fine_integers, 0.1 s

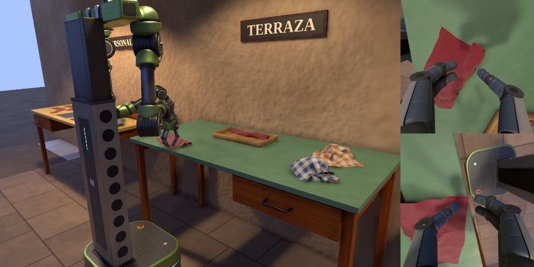R 294 -65 839, -9 1 -100, -99 9 10, 26, tips 0 -21 145, 12 21 146, -12 22 146. L 457 141 903, 0 1 -100, 99 11 0, 37, tips 0 28 146, 12 -27 147, -12 -26 146. Base. Camera -742 -1417 1355, 67 70 -26, 72 -70 -4
29377,-6540,83884,20780,-22720,-1145,2567,0,-2134,14548,1152,2129,14629,-1152,2158,14633,45693,14145,90275,-20985,-23347,-81,3697,0,2753,14558,1152,-2658,14665,-1151,-2650,14647,0,0,0

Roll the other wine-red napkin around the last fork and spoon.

31570,-8973,85095,21264,-22537,-773,1729,0,-1624,14548,1151,1723,14630,-1152,1752,14633,45688,14157,90267,-20986,-23348,-81,3744,0,2818,14556,1152,-2687,14659,-1151,-2661,14641,1,6,0
